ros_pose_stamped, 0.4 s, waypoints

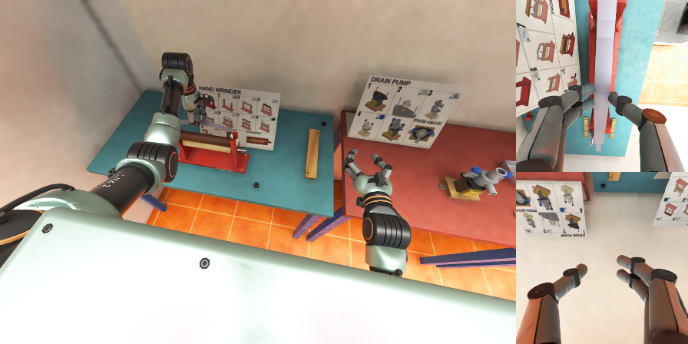R 484 -241 394, 98 1 -20, -3 100 -6, 42, tips 0 -30 146, 12 29 146, -12 29 147. L 623 359 287, 1 0 -100, -100 0 -1, 17, tips 0 17 145, 12 -17 146, -12 -17 146. Base. Camera 118 13 859, 48 9 -87, 19 -98 0
right_pose: {position: {x: 0.4841, y: -0.2408, z: 0.3937}, orientation: {x: -0.028, y: 0.773, z: -0.014, w: 0.634}}
right_gripper: {position: 0.0416}
right_thumb: {thumb_x: 0.0000, thumb_y: -0.0297, thumb_z: 0.1457}
right_index: {index_x: 0.0115, index_y: 0.0290, index_z: 0.1463}
right_middle: {middle_x: -0.0115, middle_y: 0.0290, middle_z: 0.1468}
left_pose: {position: {x: 0.6230, y: 0.3595, z: 0.2872}, orientation: {x: -0.707, y: 0.708, z: -0.004, w: 0.005}}
left_gripper: {position: 0.0169}
left_thumb: {thumb_x: 0.0000, thumb_y: 0.0170, thumb_z: 0.1451}
left_index: {index_x: 0.0115, index_y: -0.0169, index_z: 0.1463}
left_middle: {middle_x: -0.0115, middle_y: -0.0170, middle_z: 0.1462}
base: {forward: 0.0000, left: 0.0000, turn_left: 0.000}

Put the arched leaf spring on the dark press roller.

right_pose: {position: {x: 0.4842, y: -0.2411, z: 0.3935}, orientation: {x: -0.029, y: 0.773, z: -0.015, w: 0.634}}
right_gripper: {position: 0.0422}
right_thumb: {thumb_x: 0.0000, thumb_y: -0.0300, thumb_z: 0.1457}
right_index: {index_x: 0.0115, index_y: 0.0288, index_z: 0.1463}
right_middle: {middle_x: -0.0115, middle_y: 0.0296, middle_z: 0.1466}
left_pose: {position: {x: 0.6232, y: 0.3589, z: 0.2790}, orientation: {x: -0.706, y: 0.708, z: -0.004, w: 0.005}}
left_gripper: {position: 0.0023}
left_thumb: {thumb_x: 0.0000, thumb_y: 0.0039, thumb_z: 0.1396}
left_index: {index_x: 0.0115, index_y: -0.0075, index_z: 0.1431}
left_middle: {middle_x: -0.0115, middle_y: -0.0075, middle_z: 0.1429}
base: {forward: -0.0001, left: 0.0002, turn_left: 0.000}
